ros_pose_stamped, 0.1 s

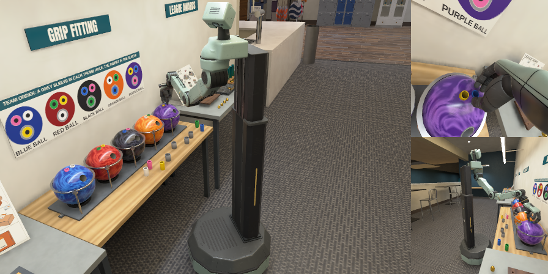R 232 -781 240, 1 0 -100, 22 -98 0, 25, tips 20 34 149, 32 79 150, 8 78 150, -13 51 68. Base. Camera 552 1426 1100, -24 -85 -48, -96 29 -4
pose: {position: {x: 0.2324, y: -0.7810, z: 0.2397}, orientation: {x: -0.994, y: -0.108, z: -0.006, w: 0.001}}
gripper: {position: 0.0252}
thumb: {thumb_x: 0.0196, thumb_y: 0.0340, thumb_z: 0.1486}
index: {index_x: 0.0316, index_y: 0.0791, index_z: 0.1502}
middle: {middle_x: 0.0083, middle_y: 0.0776, middle_z: 0.1497}
ring: {ring_x: -0.0133, ring_y: 0.0506, ring_z: 0.0681}
base: {forward: 0.0000, left: 0.0000, turn_left: 0.000}

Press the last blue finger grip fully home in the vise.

pose: {position: {x: 0.2343, y: -0.7870, z: 0.2445}, orientation: {x: -0.994, y: -0.108, z: -0.006, w: 0.000}}
gripper: {position: 0.0259}
thumb: {thumb_x: 0.0197, thumb_y: 0.0335, thumb_z: 0.1487}
index: {index_x: 0.0306, index_y: 0.0781, index_z: 0.1502}
middle: {middle_x: 0.0082, middle_y: 0.0781, middle_z: 0.1496}
ring: {ring_x: -0.0133, ring_y: 0.0496, ring_z: 0.0742}
